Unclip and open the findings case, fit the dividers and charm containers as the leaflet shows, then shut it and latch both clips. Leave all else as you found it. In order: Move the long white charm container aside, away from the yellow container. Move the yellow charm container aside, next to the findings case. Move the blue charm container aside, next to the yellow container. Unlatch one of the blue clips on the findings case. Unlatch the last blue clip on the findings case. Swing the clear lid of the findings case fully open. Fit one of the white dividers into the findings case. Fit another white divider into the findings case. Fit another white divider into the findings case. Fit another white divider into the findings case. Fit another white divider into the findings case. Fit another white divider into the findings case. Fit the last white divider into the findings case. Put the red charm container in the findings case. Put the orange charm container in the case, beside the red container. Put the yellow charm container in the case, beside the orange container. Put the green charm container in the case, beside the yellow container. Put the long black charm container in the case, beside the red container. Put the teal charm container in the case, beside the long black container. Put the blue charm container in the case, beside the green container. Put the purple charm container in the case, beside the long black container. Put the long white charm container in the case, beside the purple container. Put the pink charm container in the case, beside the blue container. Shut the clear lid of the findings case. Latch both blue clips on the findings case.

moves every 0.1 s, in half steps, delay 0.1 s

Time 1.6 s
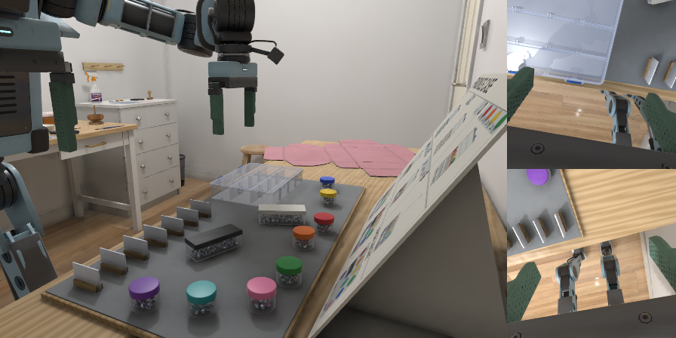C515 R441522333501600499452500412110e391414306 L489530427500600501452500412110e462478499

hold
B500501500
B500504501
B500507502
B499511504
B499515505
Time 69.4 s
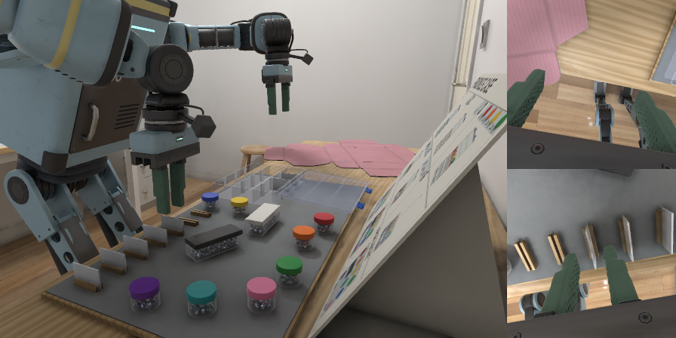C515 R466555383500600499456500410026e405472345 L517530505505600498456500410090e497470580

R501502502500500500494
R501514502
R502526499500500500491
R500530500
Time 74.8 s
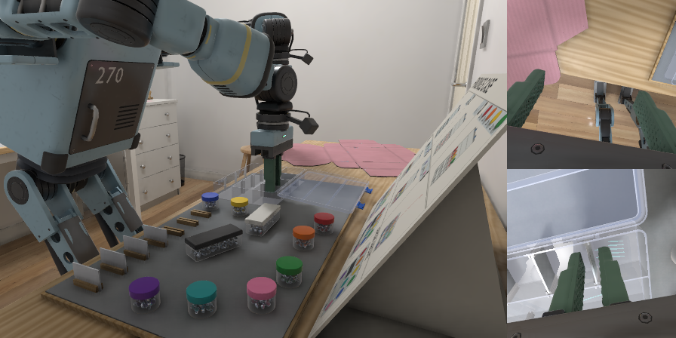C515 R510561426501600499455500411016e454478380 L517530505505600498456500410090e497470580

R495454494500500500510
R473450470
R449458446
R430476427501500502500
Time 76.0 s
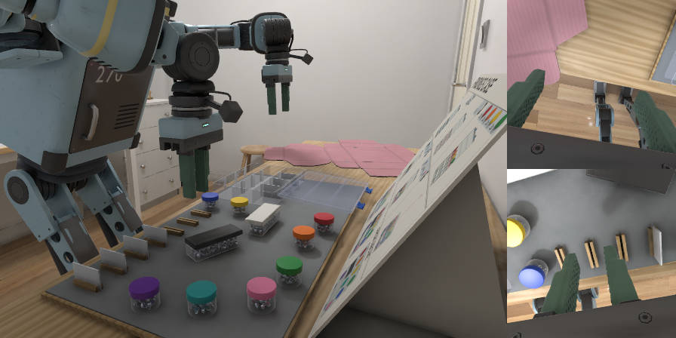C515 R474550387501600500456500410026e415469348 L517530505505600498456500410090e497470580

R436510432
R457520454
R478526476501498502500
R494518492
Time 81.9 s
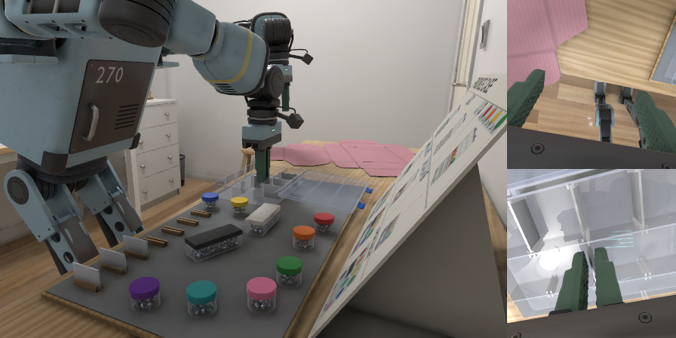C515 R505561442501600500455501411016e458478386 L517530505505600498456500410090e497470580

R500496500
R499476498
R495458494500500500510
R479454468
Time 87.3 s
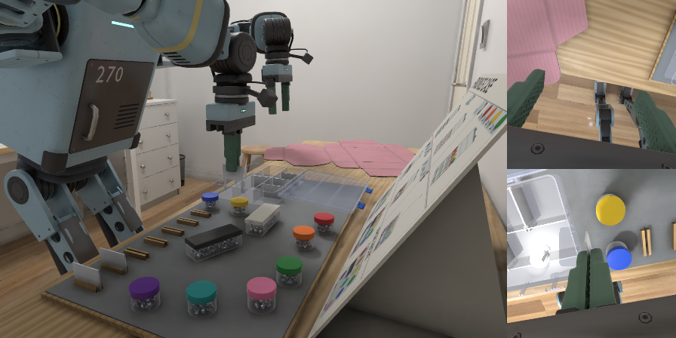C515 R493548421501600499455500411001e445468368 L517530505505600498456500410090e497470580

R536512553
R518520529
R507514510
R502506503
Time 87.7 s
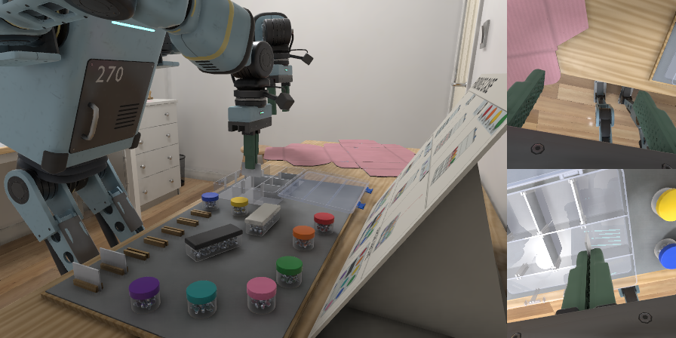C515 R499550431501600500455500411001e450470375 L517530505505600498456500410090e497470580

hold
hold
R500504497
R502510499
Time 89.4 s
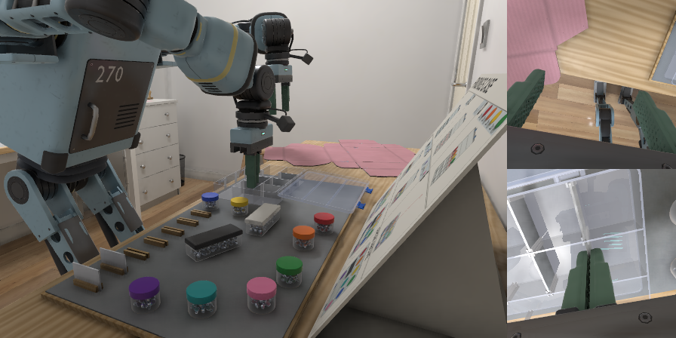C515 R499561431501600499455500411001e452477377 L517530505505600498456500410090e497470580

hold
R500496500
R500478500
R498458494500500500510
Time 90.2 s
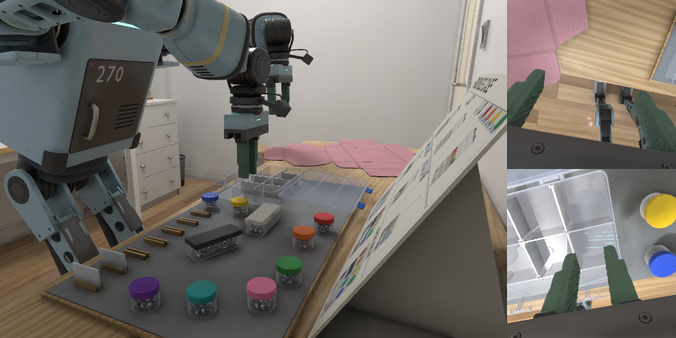C515 R494551422501600499455500410026e443470366 L517530505505600498456500410090e497470580

R443498411e423490435
R444500412e419492440
R446498411e416496445
R444500409e412502450
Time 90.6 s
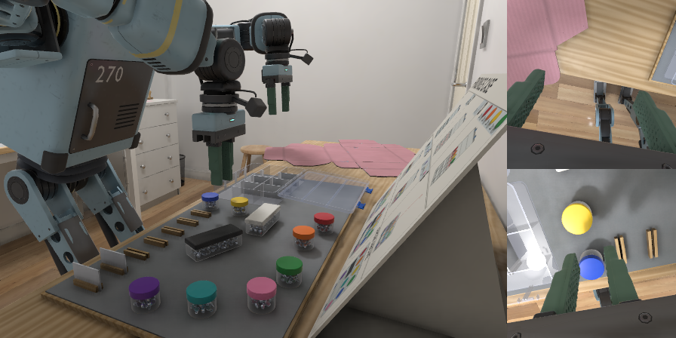C515 R482551403501600499455500410026e425469353 L517530505505600498456500410090e497470580

R444498409e411502458
R444500412501498502500e407506464
R446498411e406504469
R443502408
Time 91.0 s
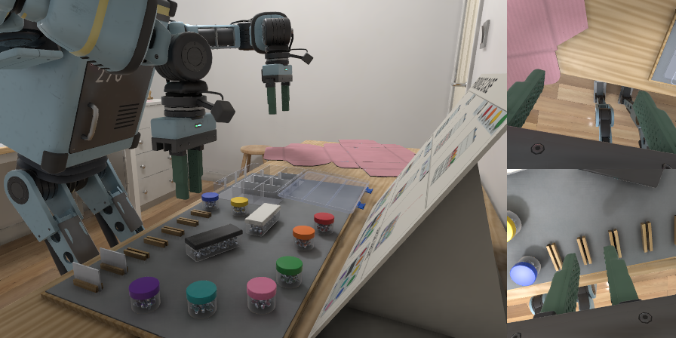C515 R472550386501600499456500410026e410469346 L517530505505600498456500410090e496469580

R446500411
R446498411
R449504416
R455510427
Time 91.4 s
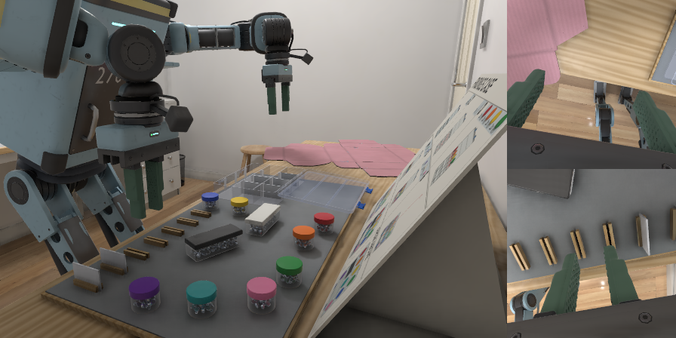C515 R460550366501600500456500410026e390472342 L517530505505600498456500410090e497470580

R470520452
R485524476
R496518491
hold
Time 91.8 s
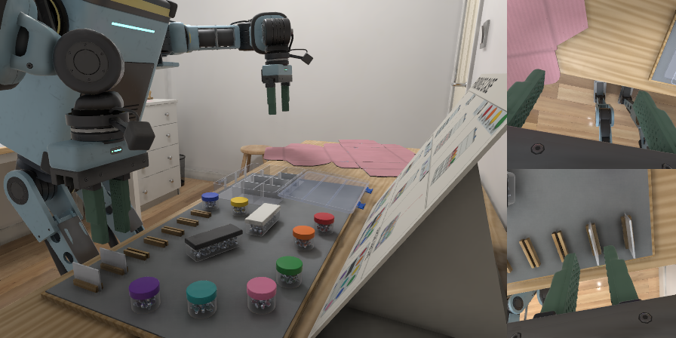C515 R453554355500600499456500410026e380475342 L517530505505600498456500410090e497470580

hold
hold
R501514502500500500494
R501526502497500500488
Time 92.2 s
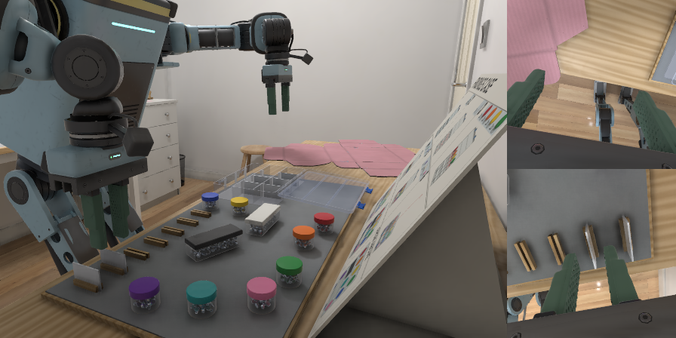C515 R453555354500600499456499410026e380475342 L517530505505600498456500410090e497470580

R500530500
R500524500500500500500
R500514500
hold
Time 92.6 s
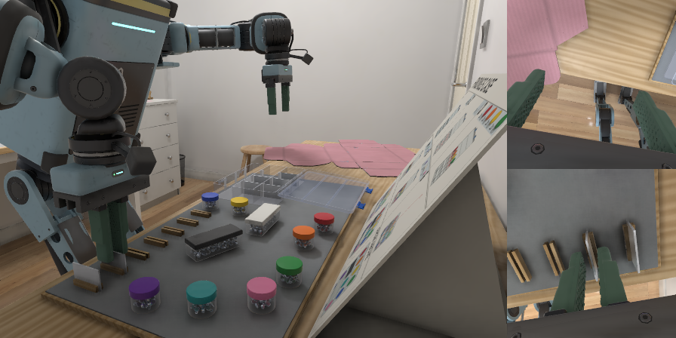C515 R453561354500600498456499410014e383476342 L517530505505600498456500410090e497470580

hold
R500500500500500500486
hold
hold
hold
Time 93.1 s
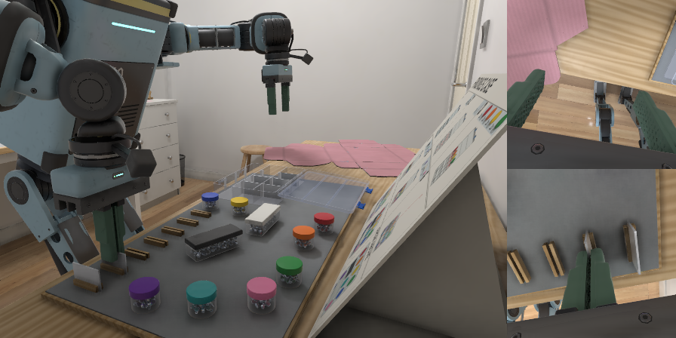C515 R453561354500600498456499410002e383476342 L517530505505600498456500410090e497470580

hold
hold
R500476500
R502452503
R510438525
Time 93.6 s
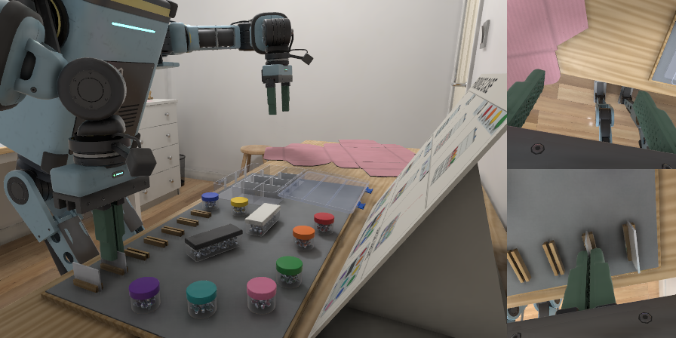C515 R453557354500600498456499410001e381475342 L517530505505600498456500410090e497470580

R521440549
R534462574e553478501
R542486593
R545498600
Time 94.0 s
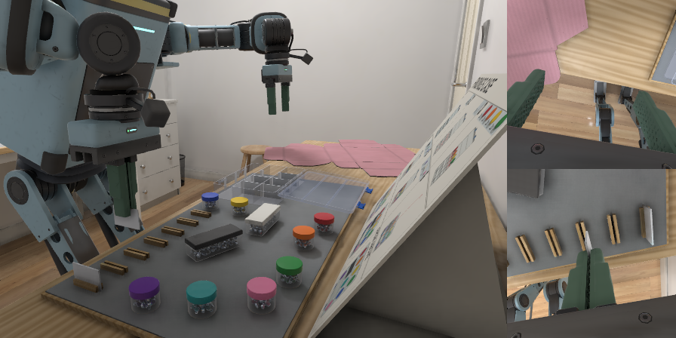C515 R457548364500600498456499410001e386473342 L517530505505600498456500410090e497470580

R544502599
R546500598
R547500599e600486529
R545500600e600486536
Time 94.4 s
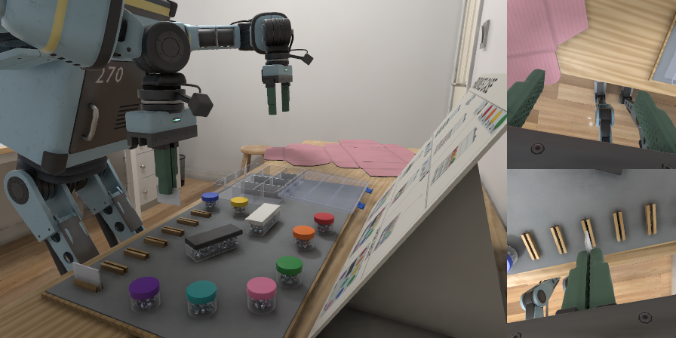C515 R467548385500600498456499410001e405470345 L517530505505600498456500410090e497470580

R546500598e594492541
R544500599e591498548
R545500600e594498558
R546502598500502500500
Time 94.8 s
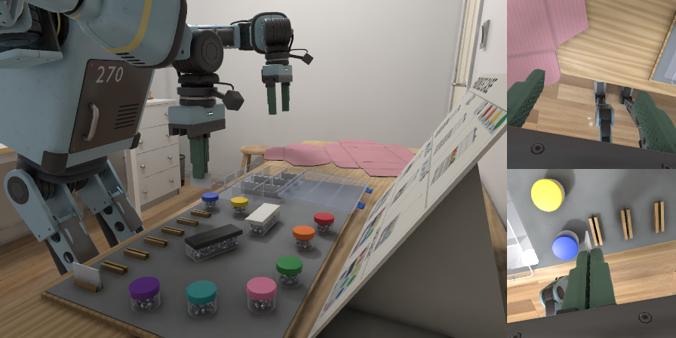C515 R478547410500600499456499410001e432468357 L517530505505600498456500410090e497470580

R547500599
R547498599
R544502599
R547500599500500497500e565504584
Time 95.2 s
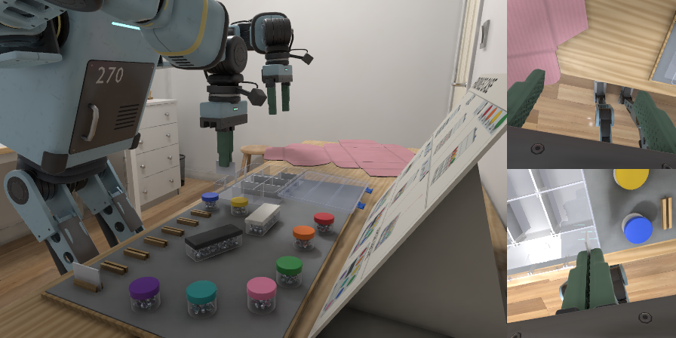C515 R486548429500600498455499411001e445469369 L517530505505600498456500410090e497470580

R546500598e557502582
R544502594e551508584
R539510585e542516578
R529514558e525514556
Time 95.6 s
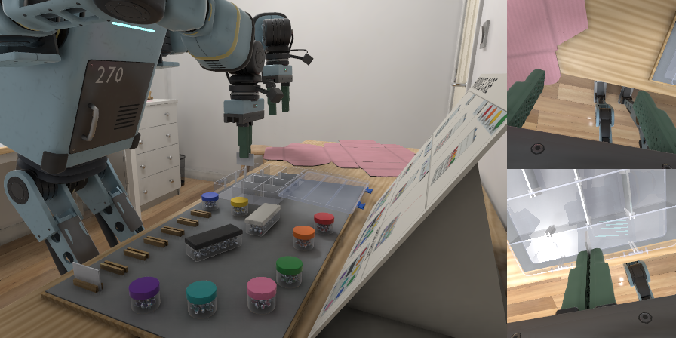C515 R496548450501600499455499411001e458471387 L517530505504600498456500410090e497470580

R514522529
R504514509
R501506502
R500500500502500499500
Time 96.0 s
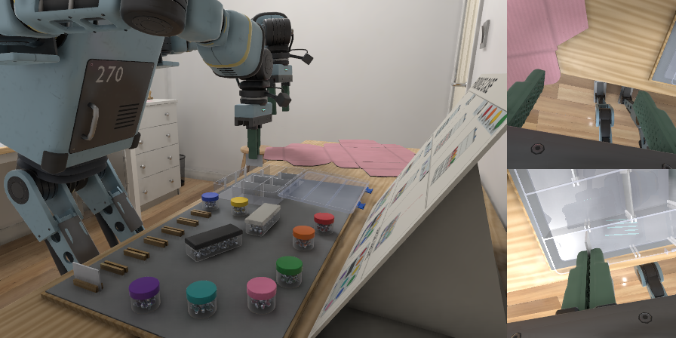C515 R500551458501600499455499411001e462474395 L517530505505600498456500410090e497470580

hold
hold
R499504498
R497508500
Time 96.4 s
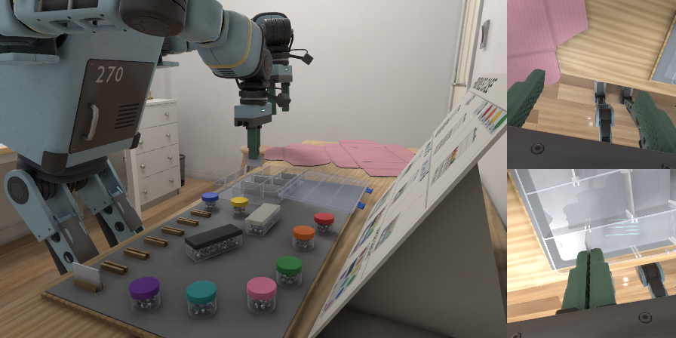C515 R500551458501600499455500411001e462474395 L517530505505600498456500410090e497470580

R497512500
R500512500
R500508500
hold
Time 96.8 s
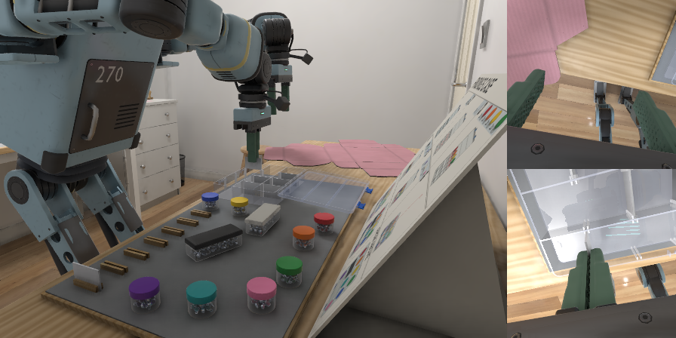C515 R500553458501600499455500411001e462475395 L517530505505600498456500410090e497470580

R500500500
hold
R500502500
R500512500
R500522500
R500528500
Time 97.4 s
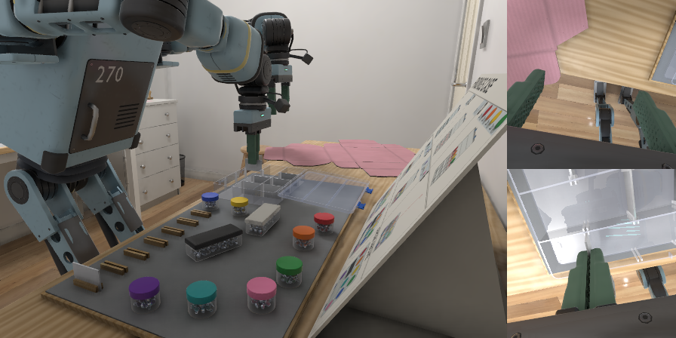C515 R500555458501600499455500411001e462476395 L517530505505600498456500410090e497470580

R500528500
R500520500502500499500
R500512500502500499515
R500506500
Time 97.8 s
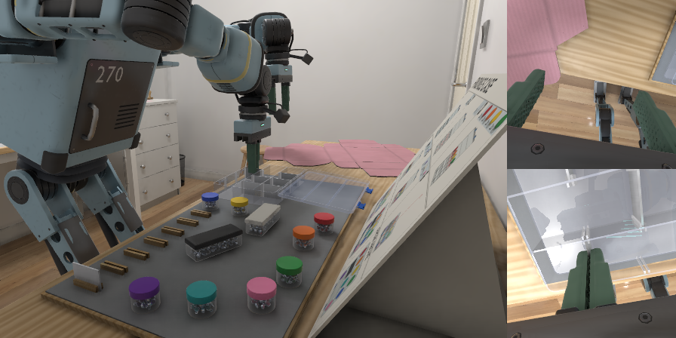C515 R500560458501600500455500411001e462479396 L517530505505600498456500410090e497470580

hold
hold
R500496500
R499478498
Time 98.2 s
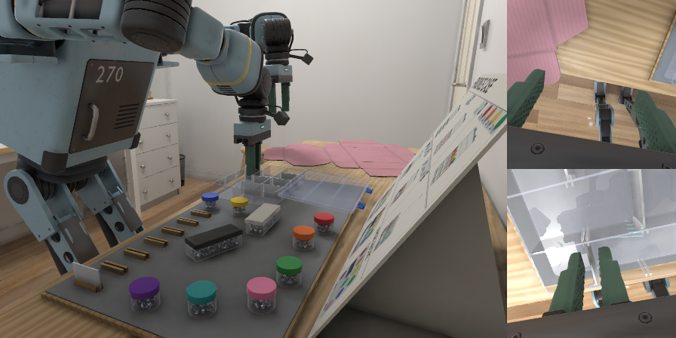C515 R500561458502600500455501411016e462479396 L517530505505600498456500410090e497470580

R497458492500500500510
R484454465
R468462432
R458480412500500503500
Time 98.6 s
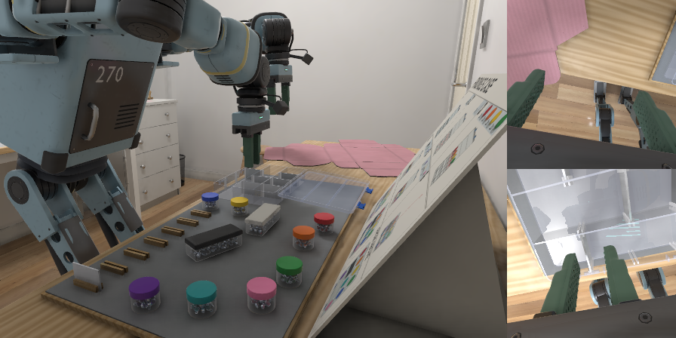C515 R498554455502600500455501411026e460475391 L517530505505600498456500410090e497470580

R455492404e449480416
R455500404e444484419
R456498406e437488422
R455498404e429490426
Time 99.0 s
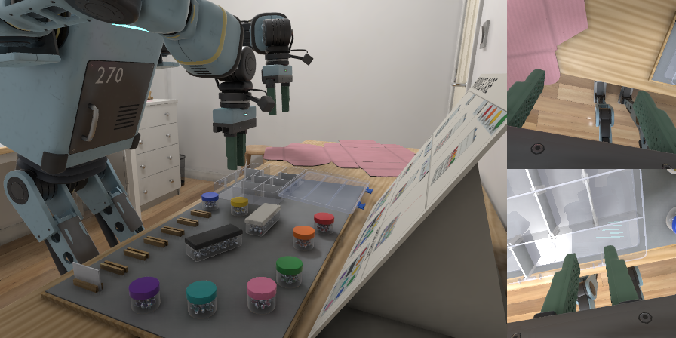C515 R489552436501600500455500411026e450471374 L517530505504600498456500410090e497470580

R454498402
R455500404
R455500404
R456498406
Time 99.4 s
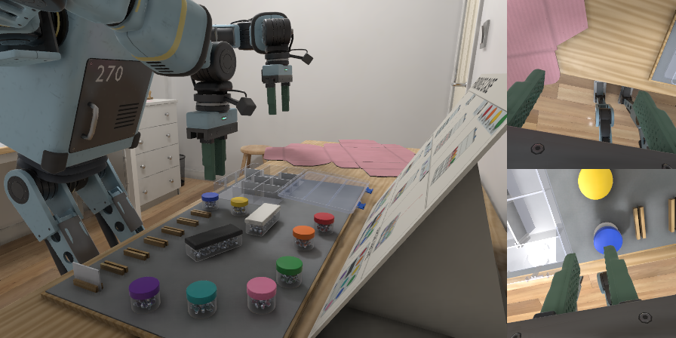C515 R480551415501600500455500411026e433470358 L517530505505600498456500410090e496470580

R455498404
R456498406e412494460
R456500406
R457498403
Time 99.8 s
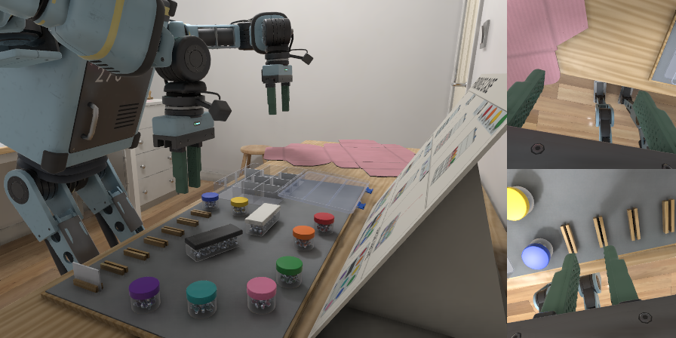C515 R470551394501600499455500410026e414470347 L517530505505600498456500410090e497470580

R457498403
R457500403
R456500406498498501500
R456498406
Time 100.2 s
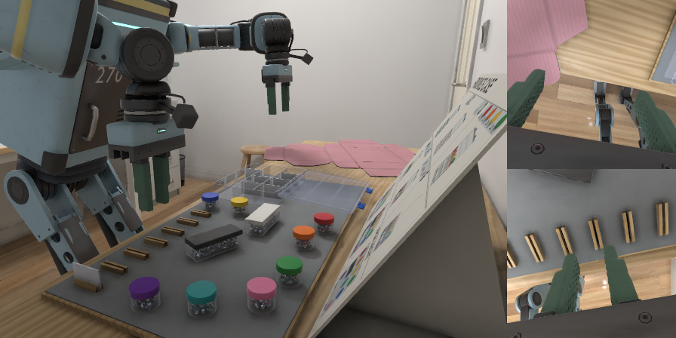C515 R460550370501600499456500410026e389473342 L517530505505600498456500410090e497470580

R458500404
R460504410
R465510421
R477520448
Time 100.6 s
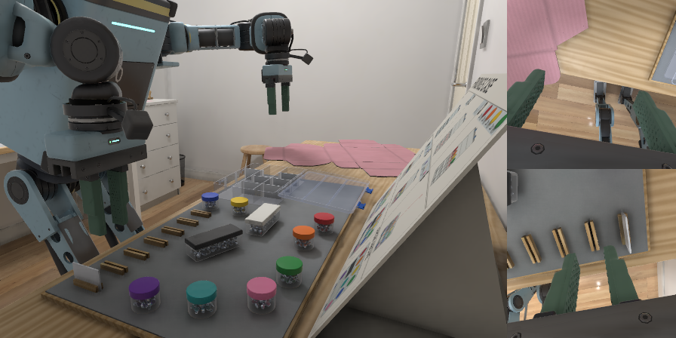C515 R452551353500600499456499410026e378475342 L517530505505600498456500410090e497470580

R488524474
R497516492
hold
hold
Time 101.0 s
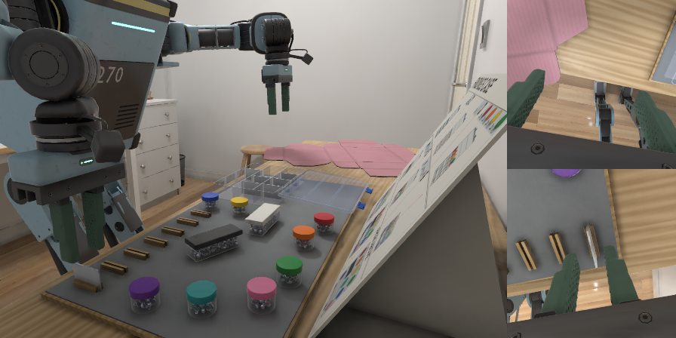C515 R448554345500600499456499410026e374476342 L517530505505600498456500410090e497470580

R500500500
R502502499500500500494
R500514497
R500528497500500500494
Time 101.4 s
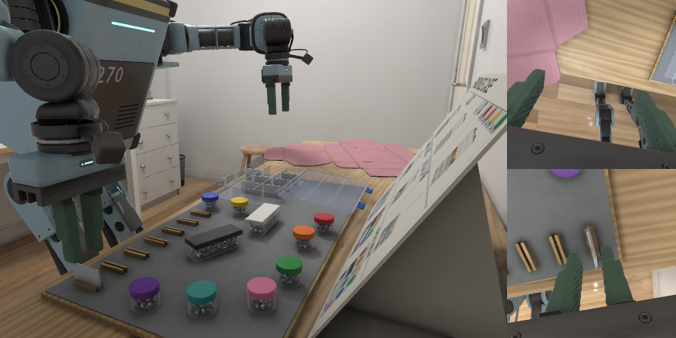C515 R448556345500600499456499410020e375476342 L517530505505600498456500410090e497470580

R499532498
R500526500
R500514500
hold
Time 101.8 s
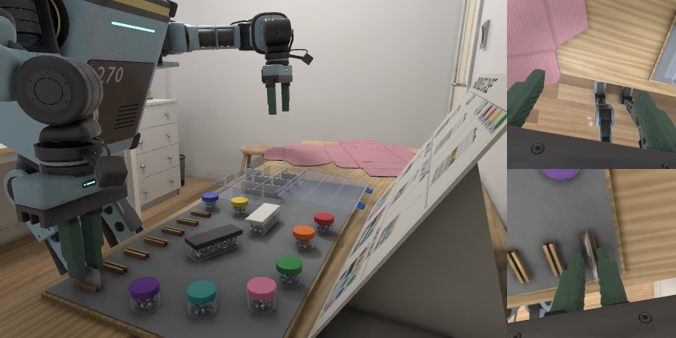C515 R448561345500600499456499410014e376477342 L517530505505600498456500410090e497470580

hold
R498500501500498500486
hold
R500500500
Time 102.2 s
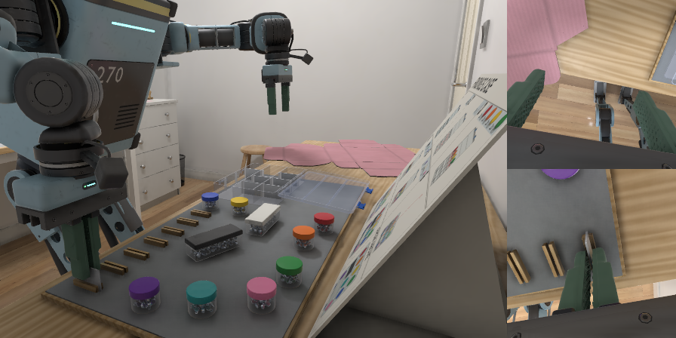C515 R448561345500600499457499410002e377477342 L517530505505600498456500410090e497470580

hold
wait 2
R500478500
R502454503
R510440525
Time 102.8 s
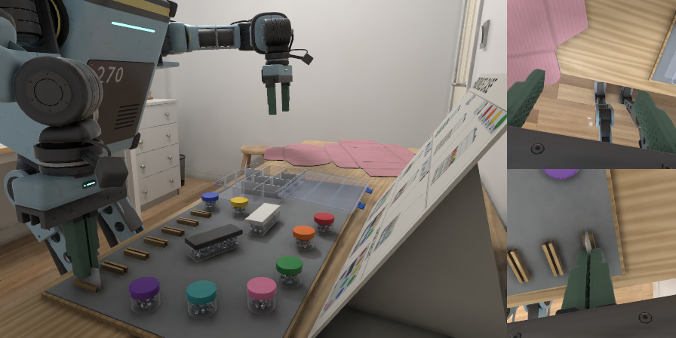C515 R448559345500600499457499410001e376477342 L517530505505600498456500410090e497470580

R521442549e510486497
R534464574e536480496
R541486591502502499500e559478497
R543500597e574482501
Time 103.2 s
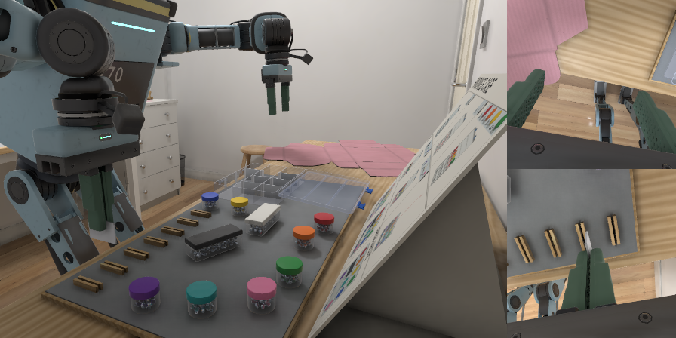C515 R454548357500600498457499410001e382473342 L517530505505600498456500410090e497470580

R543500597
R543500600
R541500598
R543498597
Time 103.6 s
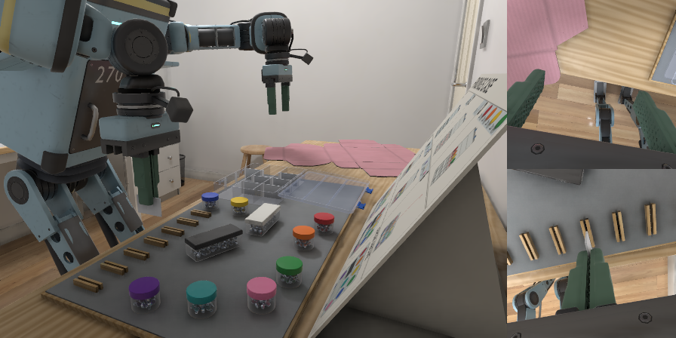C515 R462548376501600499456499410001e395471343 L517530505505600498456500410090e497470580

R543498597e597486529
R543500597501502502500e600486536
R545498596e596492541
R543500597e594498548
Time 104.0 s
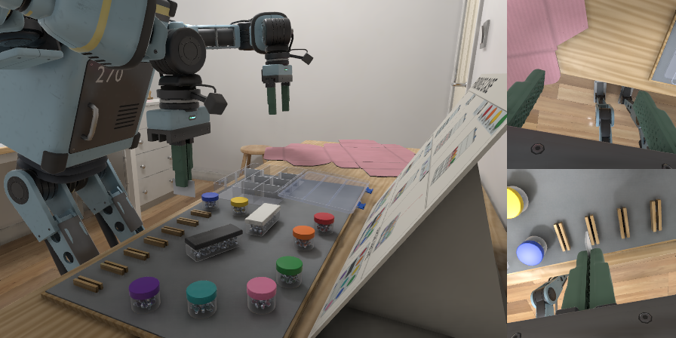C515 R471548397501600499456499410001e416468348 L517530505505600498456500410090e497470580

R542500596e587498553
R542500596e584502558
R544498594500500497500e578502564
R542502593e572504566
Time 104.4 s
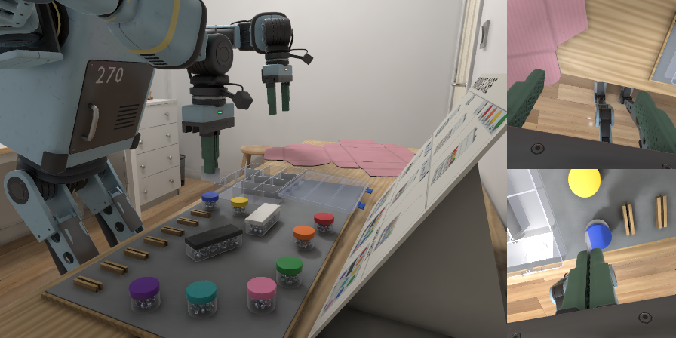C515 R480548418500600499455500411001e436468360 L517530505505600498456500410090e497470580

R538506583e562506566
R524516557
R514518527
R504516509
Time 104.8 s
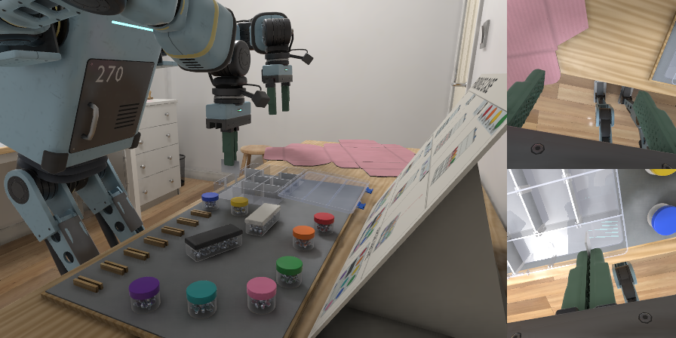C515 R488550436501600500455500411001e449470374 L517530505505600498456500410090e496470580

hold
hold
hold
R503504498
R505508496501502502500
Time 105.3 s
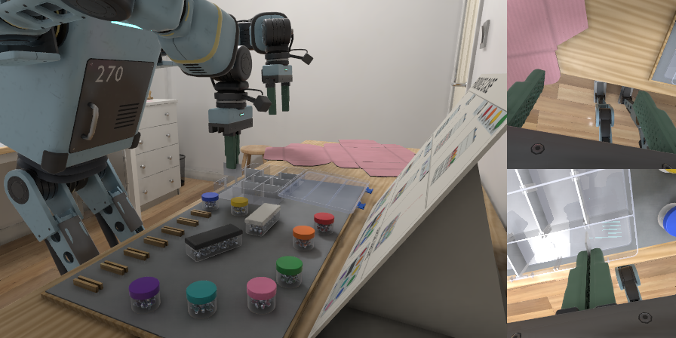C515 R488551436501600500455500411001e450470374 L517530505505600498456500410090e496470580

R503512498
R502512499
R500508500
hold
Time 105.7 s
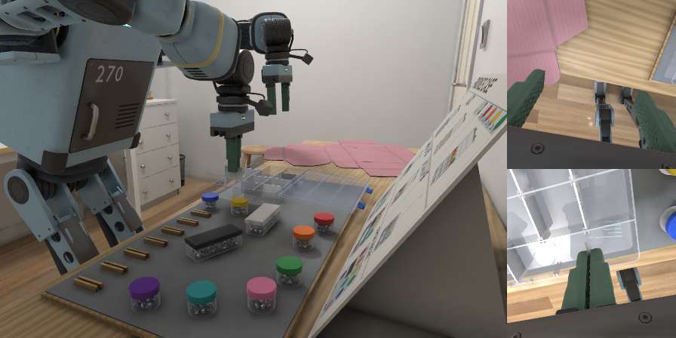C515 R489553436501600500454501411001e450472374 L517530505505600498456500410090e496470580

hold
R500512500
R500524500
R500528500
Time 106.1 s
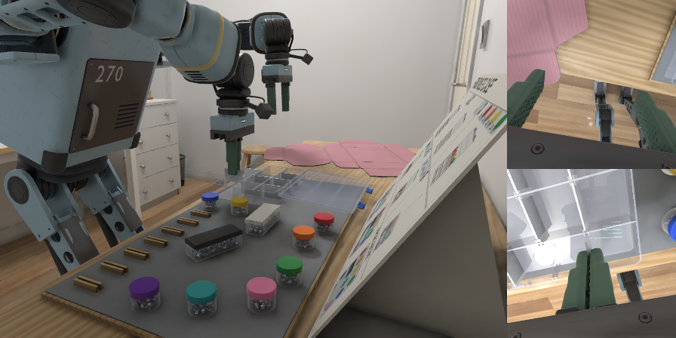C515 R489556436501600500454501411001e450473374 L517530505505600498456500410090e496470580

R500526500
R500520500
R500512500500500500515
R500506500
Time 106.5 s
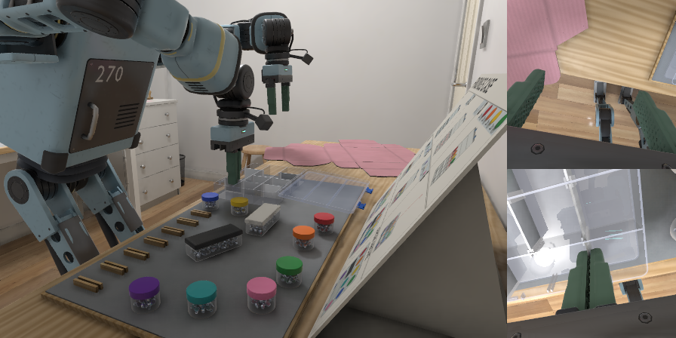C515 R489561436501600500454501411008e450476375 L517530505505600498456500410090e496470580

hold
hold
R500496500
R500478500
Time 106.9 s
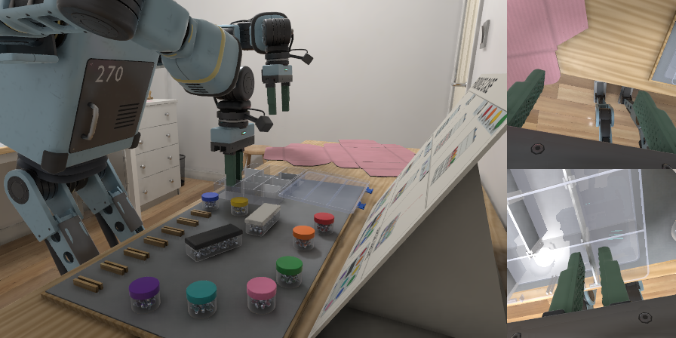C515 R489561436500600500454501411016e451476375 L517530505505600498456500410090e496470580

R504458495500500500538
R521450475
R539454452
R555472433500498500500
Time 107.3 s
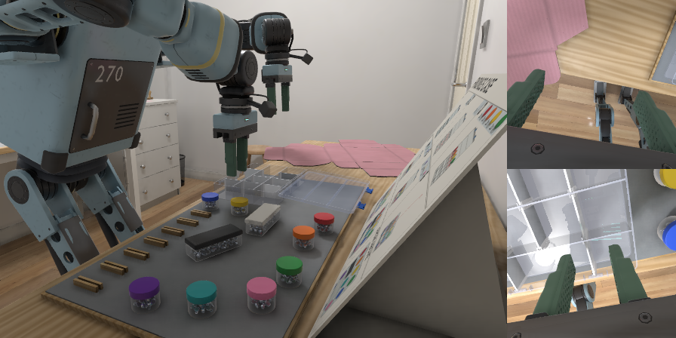C515 R492552432501600500454501411043e449473373 L517530505505600498456500410090e496470580

R564490422e491494487
R566500418
R566500420
R567498419499498498500
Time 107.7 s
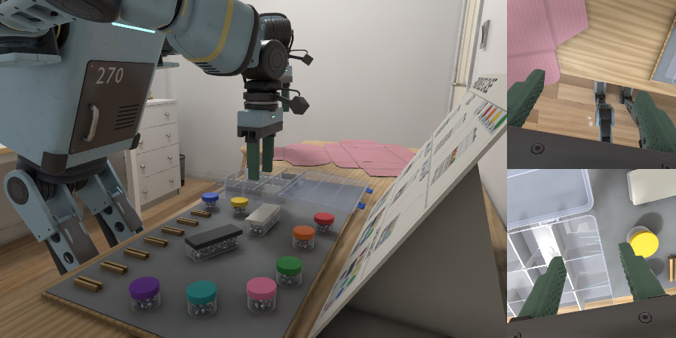C515 R507550414500600501455501410054e447472370 L517530505505600498456500410090e497470580

R566502418
R565502419500498500500
R566502420
R564504424
